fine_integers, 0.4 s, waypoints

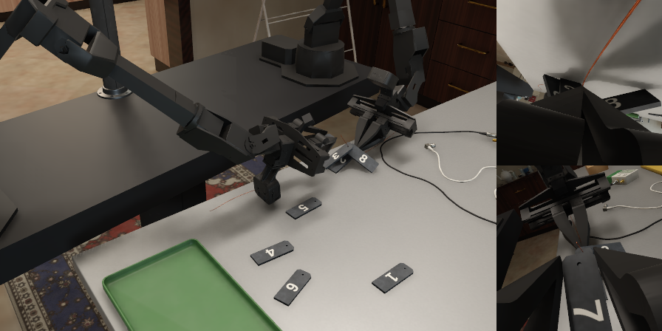R 361 119 87, 10 96 -25, 99 -12 -8, 24. L 366 221 26, 0 -85 -52, 100 0 -1, 0. Camera 824 -529 535, -61 58 -54, 69 72 0
36060,11885,8731,-15139,-12583,-10937,2396,36559,22061,2631,15996,16051,-9058,0

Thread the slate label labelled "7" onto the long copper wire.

36382,12490,9465,-15122,-12478,-11000,1395,36552,22055,2613,15996,16051,-9060,0
